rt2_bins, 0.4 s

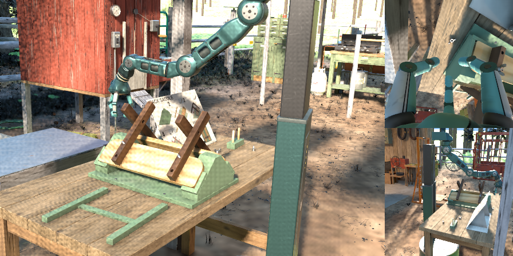R 658 21 193, -4 20 -98, -94 33 10, 46, tips 0 -31 153, 27 16 152, -27 16 153. Base. Camera -315 1778 641, 32 -91 -25, -94 -34 4

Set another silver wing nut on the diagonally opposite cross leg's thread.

0 128 128 122 128 128 128 175 128 128 128 128 128 128 128 128 128 128 128 128
